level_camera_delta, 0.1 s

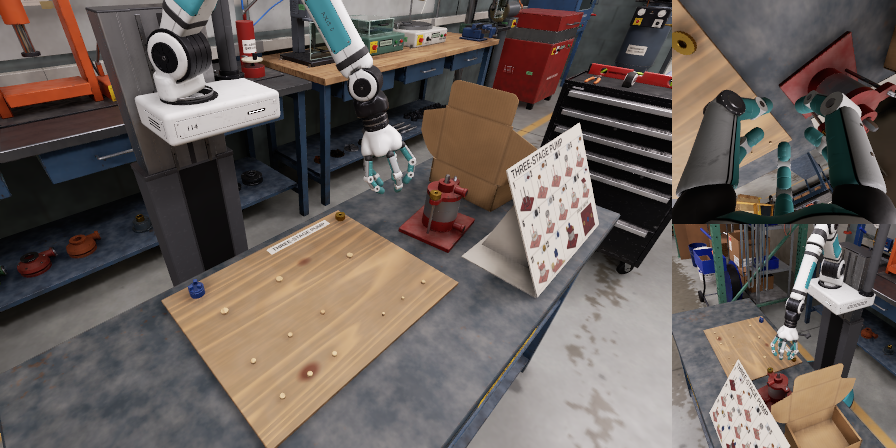R 148 455 816, 32 94 -9, 74 -31 -60, 55, tips 0 -35 147, 33 -11 147, 21 29 146, -21 29 147, -34 -11 146. Base. Camera 609, 1 59 81, 100 -1 0

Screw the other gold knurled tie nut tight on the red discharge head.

R485508504488459506499t500500500i499500500m500500500r500500500l500500500 B500500500
